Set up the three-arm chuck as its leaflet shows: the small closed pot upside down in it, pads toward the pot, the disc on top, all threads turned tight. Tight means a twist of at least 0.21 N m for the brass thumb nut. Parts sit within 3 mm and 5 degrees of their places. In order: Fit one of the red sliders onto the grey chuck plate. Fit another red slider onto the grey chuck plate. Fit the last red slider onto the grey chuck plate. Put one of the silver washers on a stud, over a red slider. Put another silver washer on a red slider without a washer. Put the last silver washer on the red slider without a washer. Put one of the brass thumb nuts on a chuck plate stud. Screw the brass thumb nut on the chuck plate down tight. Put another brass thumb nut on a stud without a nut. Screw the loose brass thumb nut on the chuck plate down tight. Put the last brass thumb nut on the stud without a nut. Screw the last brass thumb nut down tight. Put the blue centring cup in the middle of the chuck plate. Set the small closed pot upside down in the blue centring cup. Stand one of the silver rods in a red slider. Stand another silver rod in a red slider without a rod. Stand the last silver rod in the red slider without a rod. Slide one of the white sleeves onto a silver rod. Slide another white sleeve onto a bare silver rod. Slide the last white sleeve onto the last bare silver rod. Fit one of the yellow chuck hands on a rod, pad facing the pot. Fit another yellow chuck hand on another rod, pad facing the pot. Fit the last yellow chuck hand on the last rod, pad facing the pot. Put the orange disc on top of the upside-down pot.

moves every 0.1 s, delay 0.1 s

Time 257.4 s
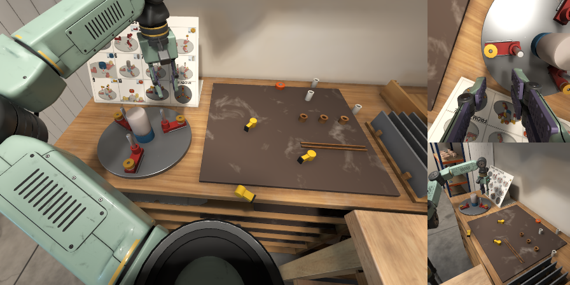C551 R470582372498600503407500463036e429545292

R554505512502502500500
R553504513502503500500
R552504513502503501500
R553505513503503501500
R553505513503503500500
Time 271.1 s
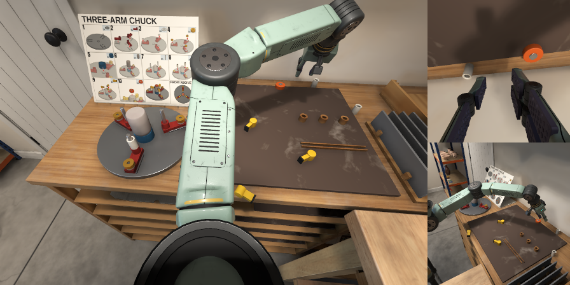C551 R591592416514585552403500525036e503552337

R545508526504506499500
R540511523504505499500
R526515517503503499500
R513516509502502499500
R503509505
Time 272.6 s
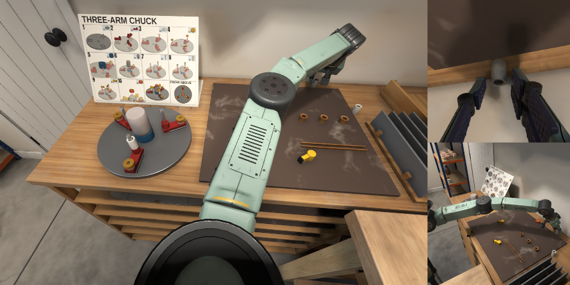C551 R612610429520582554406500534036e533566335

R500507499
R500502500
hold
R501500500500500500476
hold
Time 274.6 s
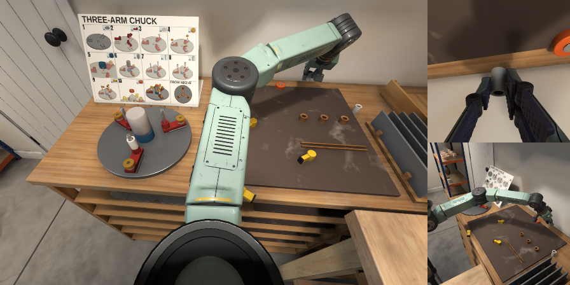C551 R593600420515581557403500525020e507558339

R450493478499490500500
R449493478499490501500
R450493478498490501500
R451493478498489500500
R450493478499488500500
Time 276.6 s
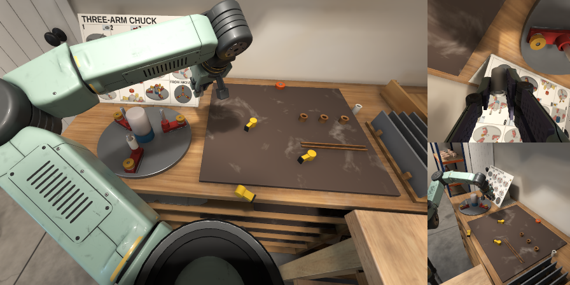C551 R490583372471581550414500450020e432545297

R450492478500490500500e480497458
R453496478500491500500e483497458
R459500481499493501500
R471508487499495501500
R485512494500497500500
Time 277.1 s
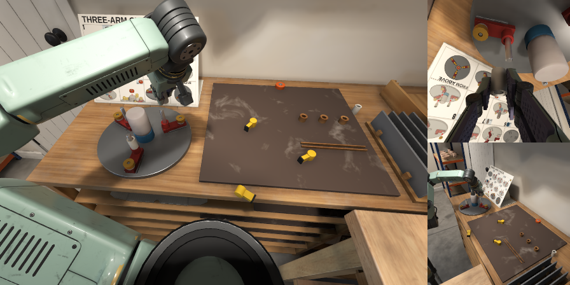C551 R465581361464582545422500437020e421545275

R495509498
hold
hold
hold
R500504500
R500508499
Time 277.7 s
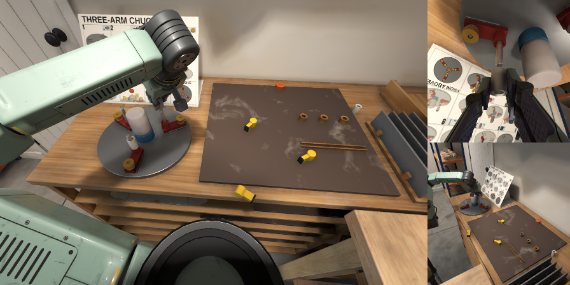C551 R463584360463582544423500436020e420547272

R500509499
R500509499
R500514500
R500520500
R500522500
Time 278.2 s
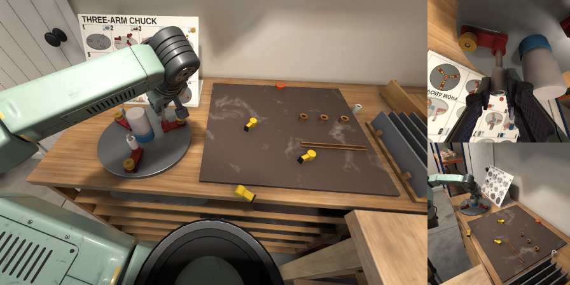C551 R463591360463582544423500436020e419549272

R500522500
R500518500
R501513500
R501506500
hold
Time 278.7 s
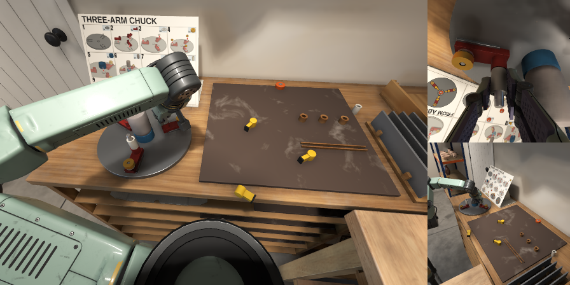C551 R463600360463582544423500436020e418553273

hold
R500501500500500500510
hold
hold
hold
hold
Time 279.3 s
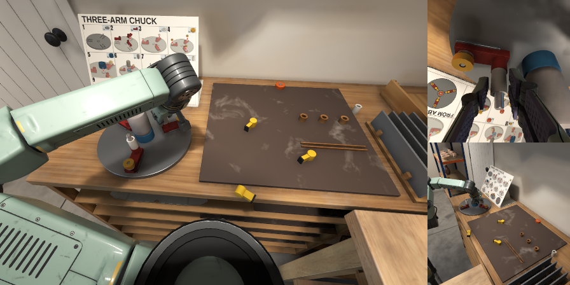C551 R463600360463582544423500436031e418553273

hold
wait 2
R500488500
R500475500
R502463500e506486502
R507458501499499500505
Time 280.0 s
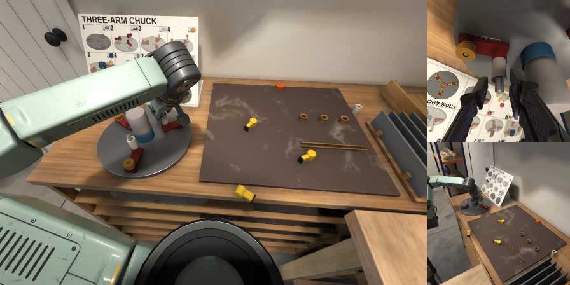C551 R463593360463582544423500436031e418551272

R523467504498497499500
R539480506497494497500
R549493508496491496500
R552502508495489495500
R552505507495488495500
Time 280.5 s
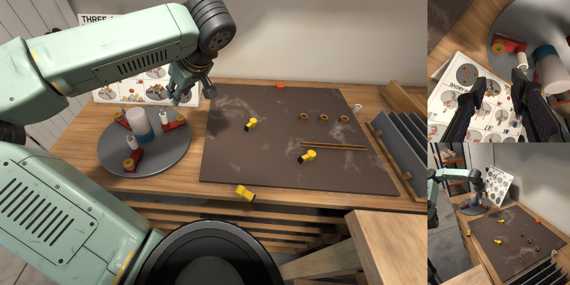C551 R481581362463585536431500428036e428540286

R553505507495488494500
R552505507495488493500
R552505507495487492500e538501539
R552505507496487492500e538504536
R552506507496487492500
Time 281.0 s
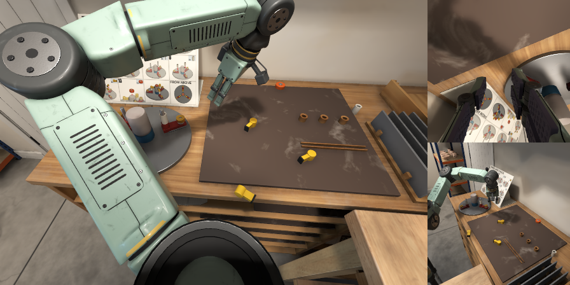C551 R510584367467593519450500413036e449535310

R552505507496487491500
R553505508497486491500
R553505508498486491500
R553505508498486490500
R553506508498486490500
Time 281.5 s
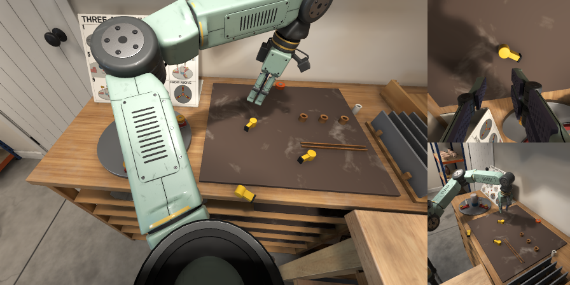C551 R541587371480598504477499403036e474539328

R553506508499486490500
R553505508500486489500
R553504508500486489500
R552505508501486490500
R552506509501486490500
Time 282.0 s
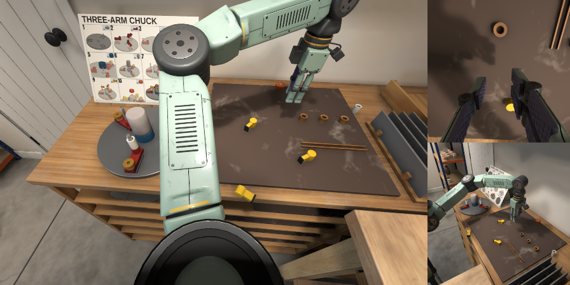C551 R568589375496600499502499400036e489543333

R553505509502486490500
R553504509503486490500
R552504509503486490500
R553505510503487490500
R552505510504487491500
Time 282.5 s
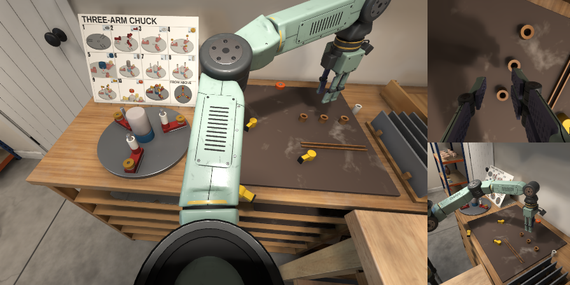C551 R596592380513599503528499404036e508547336

R553504509504487491500
R553504509504488492500
R551505510505489493500
R548508510505490493500
R543511509505491494500
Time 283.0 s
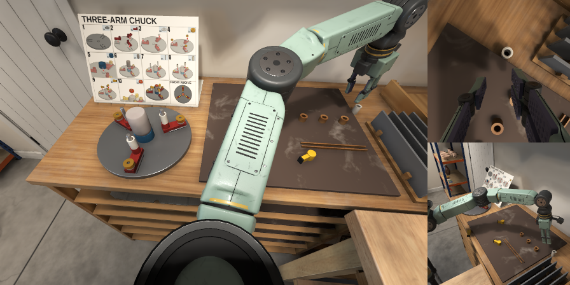C551 R628595385526596514551499414036e535553331

R528514506504494496500
R514515504503497497500
R504509503
hold
R500500501
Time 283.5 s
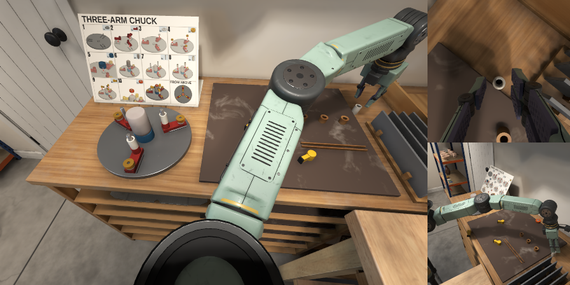C551 R636601386528594519556500417036e541556329

R499500501500500500500
hold
R500501500
R500507500
R500514500
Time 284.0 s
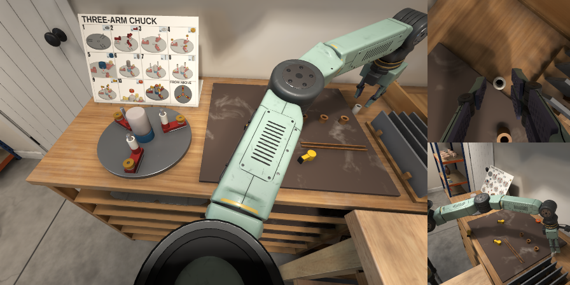C551 R636601386529594519556500417036e541556330

R500519501
R500519500
R500517500
R500511500
R500505500
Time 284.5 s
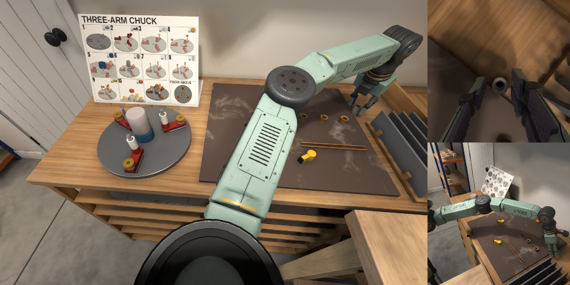C551 R636610387528594519556500417036e539560331

hold
hold
R500500500500500500476
hold
hold
hold
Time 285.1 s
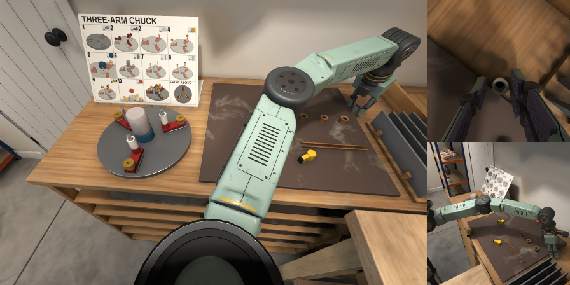C551 R636611387528594519556500417030e539561332

hold
hold
hold
hold
hold
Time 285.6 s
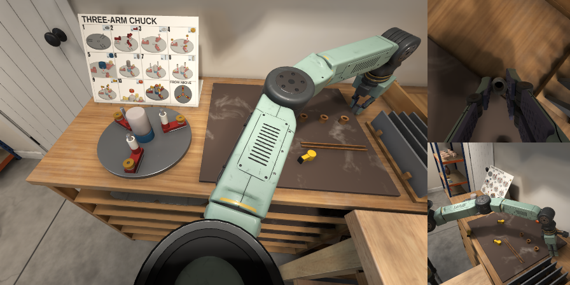C551 R636611387528594519556500417020e539561332

hold
R498489499
R493477499
R477472498
R462475496
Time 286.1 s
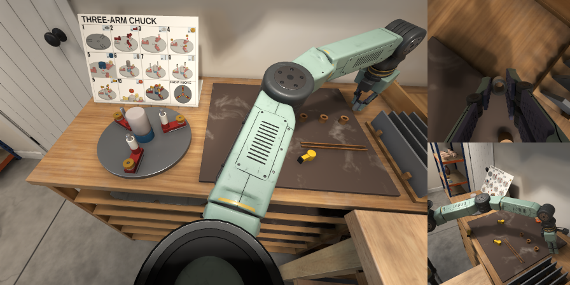C551 R633605386529594519556500417020e538558332

R453483495
R449490494
R447493494
R446493494
R447494494
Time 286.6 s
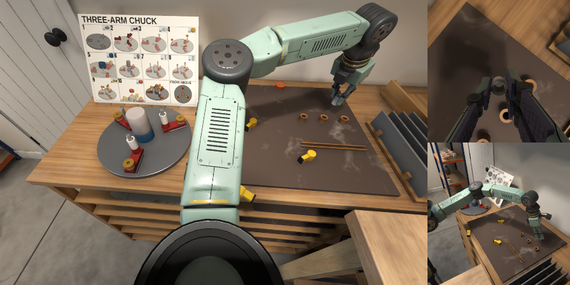C551 R607597383529594520556500417020e509550337

R446494494
R445494494
R446493494
R447493494
R448494494
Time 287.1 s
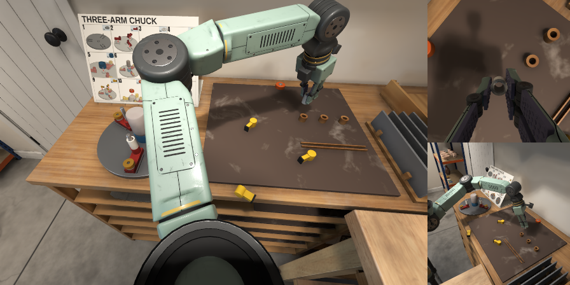C551 R578593380529594520556500417020e480546333

R447494495
R447494494
R446494494
R446493494
R448493494
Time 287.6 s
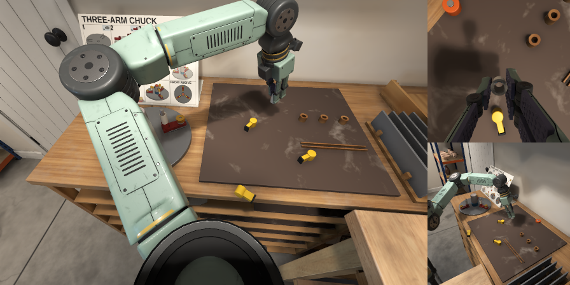C551 R549590376529594520556500417020e456546322

R447494495
R447494495
R447493494
R447493494
R447494495
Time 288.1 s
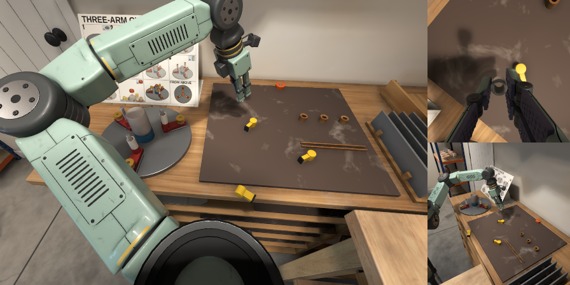C551 R520586373529594519556500417020e437549306

R447494495
R446493494
R446493494
R447493495
R448493495
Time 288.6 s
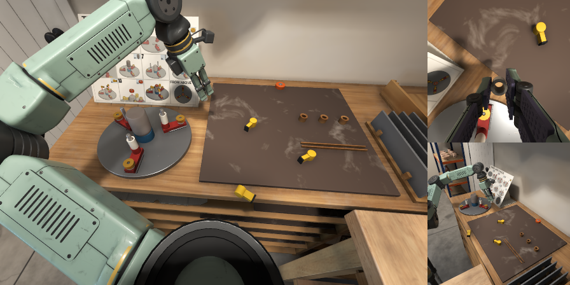C551 R491582369529594519556500417020e424554290

R447494494
R446494494
R446493494
R448493495
R447493495
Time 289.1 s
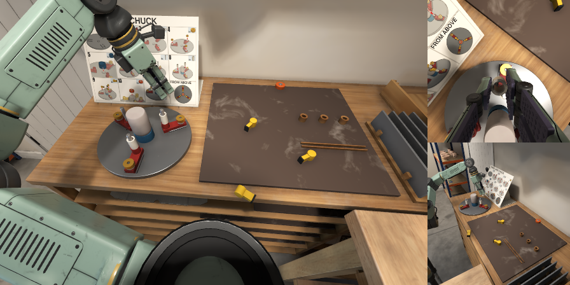C551 R462578366529594519556500417020e418557277

R448493494
R448495494
R453502495
R459509496e498496487
R474515498e498497488
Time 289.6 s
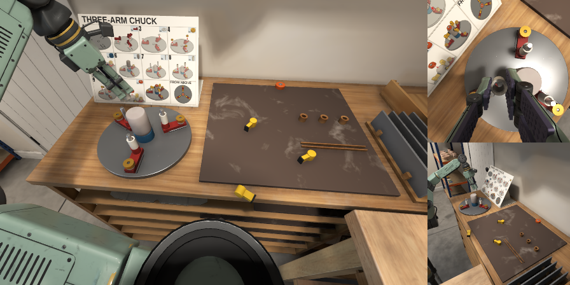C551 R434578362529594519556499417020e416558269

R489516499e498502493
R498512500
hold
R500500500
hold
R500501500
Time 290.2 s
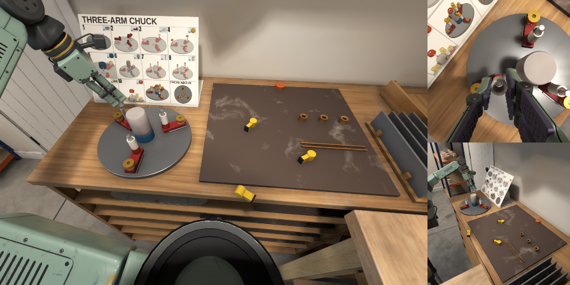C551 R431583362529594519556500417020e415559267

R500502500498500502500
R500504500497500504500
R501506501497500504500
R501507501498500503500
R500508500
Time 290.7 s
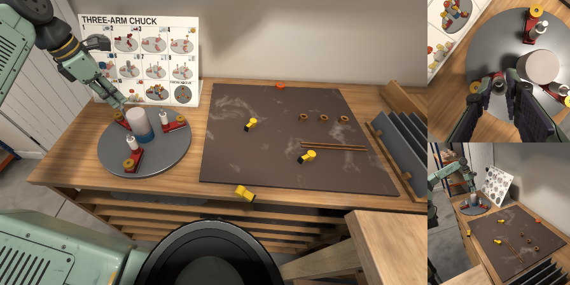C551 R431585362524596515556499417020e416558268

R500510500
R500515500
R500519500
R499521500
R499520500
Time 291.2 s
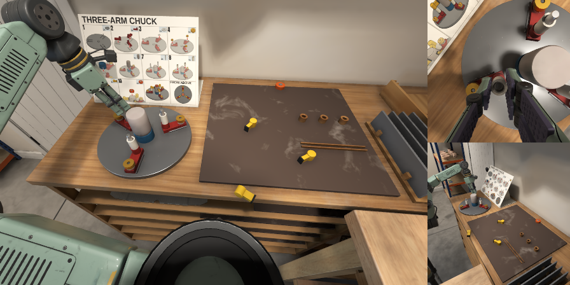C551 R431593362524596515556499417020e415561267

R500515500
R500510500
R500505500
hold
hold
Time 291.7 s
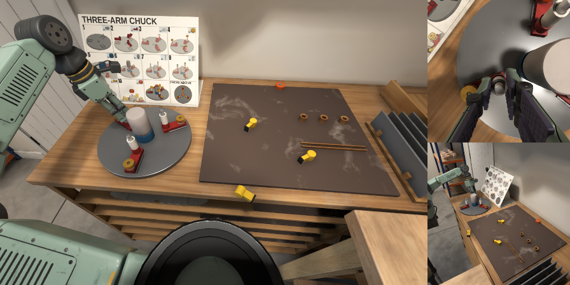C551 R431599362524596515556499417020e414565266

R500500500500500500511
hold
hold
hold
hold
hold
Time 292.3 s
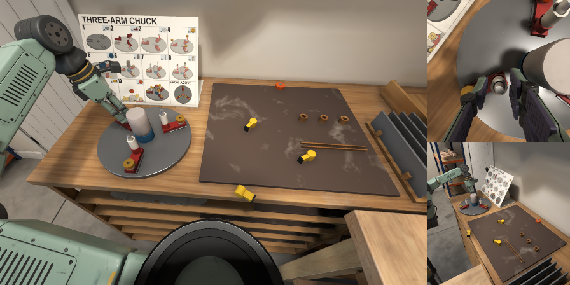C551 R431599362524596515556499417031e414565266

R500488500
R500474500500500500537
R501461500
R502455499500499501500
R510456494498498502500
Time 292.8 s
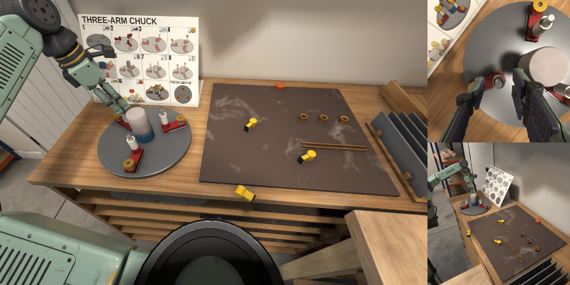C551 R431583362523596515556500417047e416557268

R521465487497497504500
R533483479496495505500
R541501473496495506500
R543511472495495506500
R544513471495494505500
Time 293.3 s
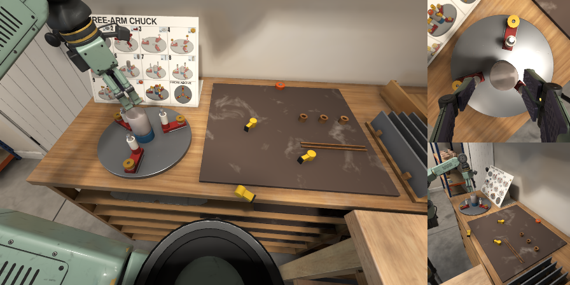C551 R449576351512599510563500422068e418547263

R544513471495494505500
R545513471494494505500
R546513470493494505500
R544513471493494505500e505493512
R544513472494494505500e506495518
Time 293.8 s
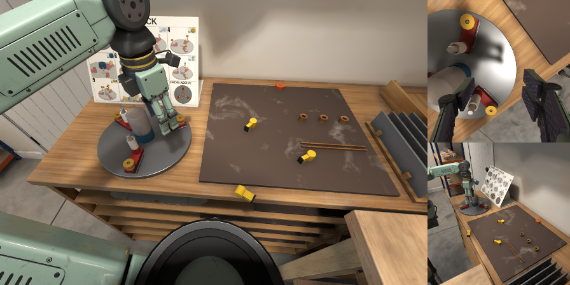C551 R471582337501600502571500429068e421540261

R545513471494494505500e507496524
R545512471493494505500e509495529
R544512472493494505500e511498535
R545513471493494504500e515497538
R546513471493494504500e518499543
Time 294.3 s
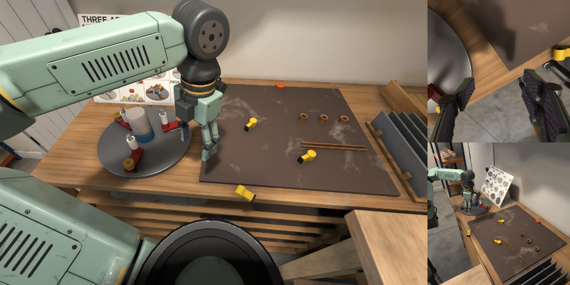C551 R495589321491599490578501438068e425537275

R545512471493494504500e522501546
R545513472494494503500e525506549
R541515474494495503500e526512549
R537517476494496502500e527514545
R525518485496497501500e519510529
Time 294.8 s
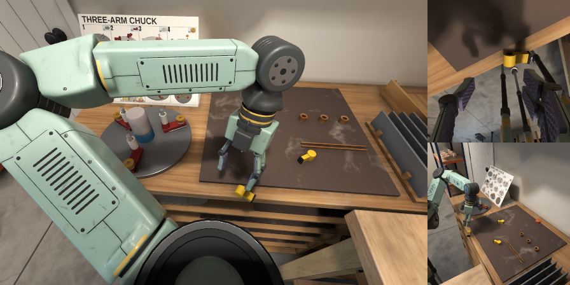C551 R518596306484596478584501446068e438538300

R513517492
R505511497
hold
R500500500
hold
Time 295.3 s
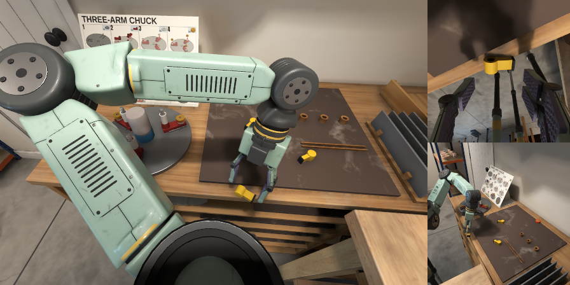C551 R524602303484596475585500448068e444541309

R500501500
R500508500
R500515500500501500500
R500520500
R500522500
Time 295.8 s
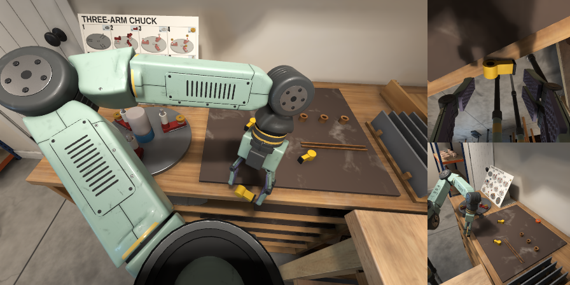C551 R524607303484596475585500447068e443542309

R500518500
R500512500
R500506500
hold
hold
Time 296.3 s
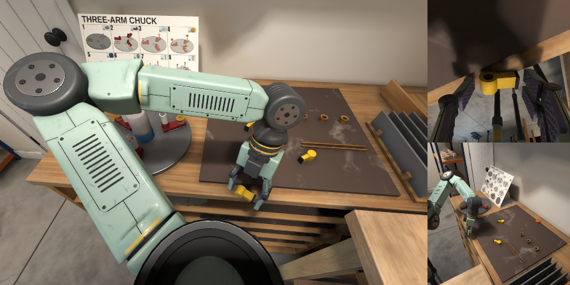C551 R524614303484596475585500447068e444545311

R500500500500500500475
hold
hold
hold
hold
hold
